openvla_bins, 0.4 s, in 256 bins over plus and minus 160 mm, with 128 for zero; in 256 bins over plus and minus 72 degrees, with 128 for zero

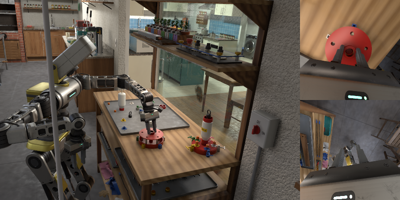R -324 288 1181, -5 94 35, -62 24 -74, 37. L 12 189 1560, 14 98 12, -75 19 -64, 36. Base. Camera 796, 5 -94 -35

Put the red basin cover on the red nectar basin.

128 128 128 128 128 128 85 128 127 127 128 134 131 61 128 128 128
